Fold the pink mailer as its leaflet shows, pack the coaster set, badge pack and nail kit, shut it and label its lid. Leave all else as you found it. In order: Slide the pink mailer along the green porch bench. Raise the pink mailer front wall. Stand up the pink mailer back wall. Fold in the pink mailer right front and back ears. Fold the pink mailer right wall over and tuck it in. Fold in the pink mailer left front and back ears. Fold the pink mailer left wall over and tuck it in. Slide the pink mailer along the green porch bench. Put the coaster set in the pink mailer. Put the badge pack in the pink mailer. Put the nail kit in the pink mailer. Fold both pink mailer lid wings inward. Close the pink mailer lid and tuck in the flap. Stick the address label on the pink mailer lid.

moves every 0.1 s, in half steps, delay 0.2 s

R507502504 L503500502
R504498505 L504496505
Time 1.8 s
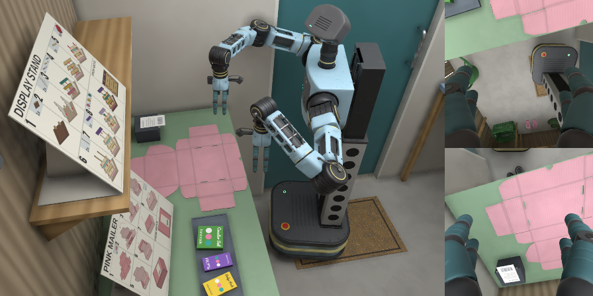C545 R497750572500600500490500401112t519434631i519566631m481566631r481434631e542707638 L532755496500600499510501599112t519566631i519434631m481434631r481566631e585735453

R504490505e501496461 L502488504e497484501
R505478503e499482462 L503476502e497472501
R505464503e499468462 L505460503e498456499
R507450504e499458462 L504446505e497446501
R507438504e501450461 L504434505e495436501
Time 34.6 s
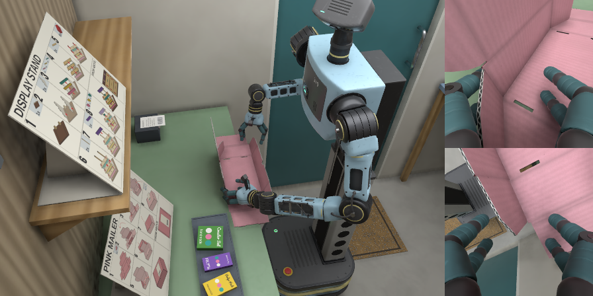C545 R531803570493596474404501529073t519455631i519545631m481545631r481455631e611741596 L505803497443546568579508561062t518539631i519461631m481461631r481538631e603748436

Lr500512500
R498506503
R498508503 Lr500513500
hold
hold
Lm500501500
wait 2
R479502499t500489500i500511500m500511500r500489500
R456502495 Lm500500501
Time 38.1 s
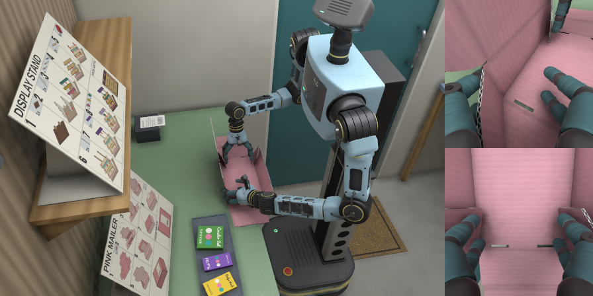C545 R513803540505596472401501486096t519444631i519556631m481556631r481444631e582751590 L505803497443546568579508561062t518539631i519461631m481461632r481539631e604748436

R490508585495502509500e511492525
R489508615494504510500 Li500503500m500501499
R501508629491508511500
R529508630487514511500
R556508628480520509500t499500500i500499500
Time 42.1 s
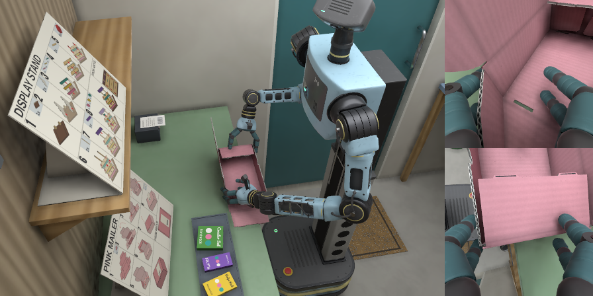C545 R518796548483586451402481500099t518443631i519558630m481556631r481444631e605746588 L505803497443546568579508561062t518539631i519461631m481461632r481538632e603748436

Ri500498501 Lm500500499
Ri500497501
Rt501504500 Lr500515499
hold
R496510502510498492500i500496501 Lr500516499
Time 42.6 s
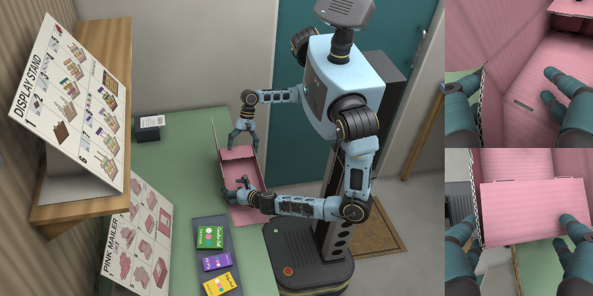C545 R518796548485587453402482499099t518443631i519558630m481556631r481444631e603747588 L505803497443546568579508561061t518539631i519461631m481461631r481539631e603748436

R495510501525496485500i500496502
R495510501536494480500
R493510503542492477500i500495502 Li500503500
R494510506543490472500t500502501i500494502
R495508509542490469500i500493502
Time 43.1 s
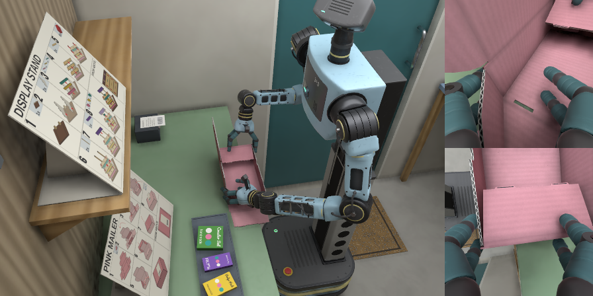C545 R518796548491593463401488494098t519445631i519559631m481556631r481444631e599748588 L505803497442545568578508561061t518539631i519462631m481461631r481539631e603748436

R498500508535492465500t499501501i500492502 Li500502500
R501494510529492459500 Li500501500
R498488508523494458500i500492502
R489486503517494461500e376494507 Lr500515500
R476490502514498473500t500499500i500492501e376482535 Li500499500m500500501
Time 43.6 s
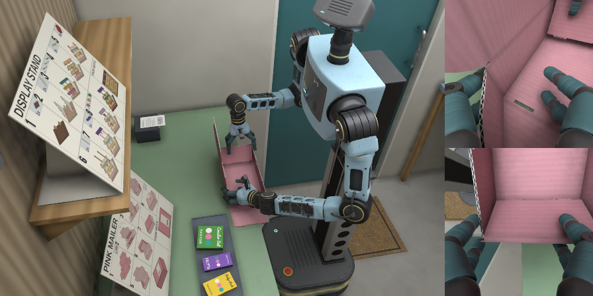C545 R517795549513598487402511486097t519445632i519558631m481556631r481444631e584752586 L505804497442545568578508561060t518539631i519463631m481461631r481539631e604748436

R463498503512500491500e391476541
R465514504510504511500t500498499i500497500e434482528
R475528503507504527500i500502499 Li500499500
R486544503504502535500i500506499
R495556504503500537500i500509499
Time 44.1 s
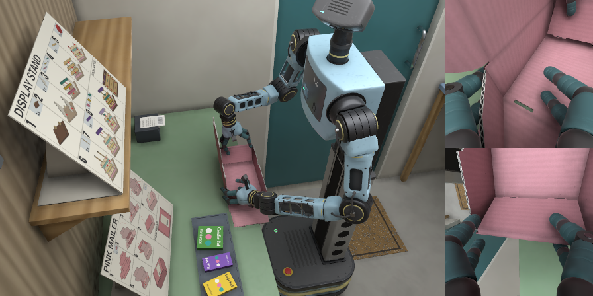C545 R512794548522597496403521486086t518444631i519546633m481556631r481444631e566749592 L505804497442545568579508561061t518539631i519462631m481461632r481539631e604748436

R499560506507498530500i500510499 Lm500500499
R500556507517498522500i500509499 Lr500516500
R500540512528500515500i500508498
R499524518539502509500i500507498
R496514521545502506500
